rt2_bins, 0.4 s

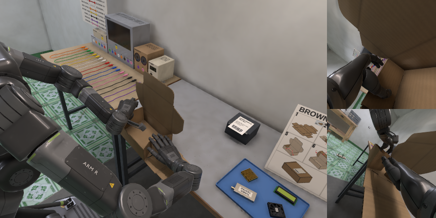R 430 -250 798, 16 52 -84, 18 82 54, 29, tips 55 104 75, 27 143 97, 5 153 102, -17 144 97, -39 123 85. L 481 14 869, 40 44 -81, -71 -41 -57, 76, tips 15 6 122, 23 -86 125, 6 -85 125, -10 -41 65, -21 -39 59. Base. Camera -13 -678 1555, 57 55 -61, 72 -69 6

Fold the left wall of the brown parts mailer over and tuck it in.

0 128 128 128 128 128 128 179 128 128 128 128 128 128 128 128 128 128 128 128 128 128 128 130 125 133 143 116 98 80 128 121 129 128 128 128 128 128 128 128 129 129 128 128 128 128 128 128
